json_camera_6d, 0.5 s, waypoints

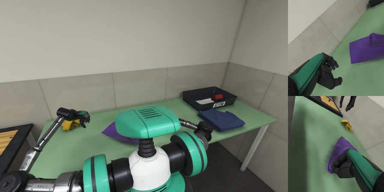R -22 292 952, 0 90 44, -92 -17 34, 0, tips 14 42 125, 22 50 125, 5 51 125, -13 47 122, -27 49 110. L -394 188 912, 0 80 60, -8 59 -80, 33, tips 15 -23 124, 21 -71 126, 4 -71 125, -13 -71 121, -27 -73 109. Base. Camera 774, 1 -89 -45
{"right": {"position": [-0.022, 0.292, 0.952], "rotation": [-0.384, 0.410, -0.827, -0.923, -0.171, 0.344], "gripper": 0.000, "thumb": [0.014, 0.042, 0.125], "index": [0.022, 0.050, 0.125], "middle": [0.005, 0.051, 0.125], "ring": [-0.013, 0.047, 0.122], "little": [-0.027, 0.049, 0.110]}, "left": {"position": [-0.394, 0.188, 0.912], "rotation": [0.996, 0.050, -0.067, -0.084, 0.594, -0.800], "gripper": 0.033, "thumb": [0.015, -0.023, 0.124], "index": [0.021, -0.071, 0.126], "middle": [0.004, -0.071, 0.125], "ring": [-0.013, -0.071, 0.121], "little": [-0.027, -0.073, 0.109]}, "base": [0.000, 0.000, 0.000]}

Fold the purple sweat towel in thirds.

{"right": {"position": [0.002, 0.350, 0.944], "rotation": [-0.259, 0.418, -0.871, -0.963, -0.048, 0.264], "gripper": 0.000, "thumb": [0.020, 0.078, 0.105], "index": [0.018, 0.028, 0.115], "middle": [0.005, 0.041, 0.120], "ring": [-0.013, 0.047, 0.122], "little": [-0.027, 0.049, 0.110]}, "left": {"position": [-0.394, 0.188, 0.912], "rotation": [0.996, 0.051, -0.067, -0.084, 0.593, -0.800], "gripper": 0.033, "thumb": [0.015, -0.022, 0.124], "index": [0.021, -0.071, 0.125], "middle": [0.004, -0.071, 0.125], "ring": [-0.013, -0.071, 0.121], "little": [-0.027, -0.073, 0.109]}, "base": [0.000, 0.000, 0.000]}
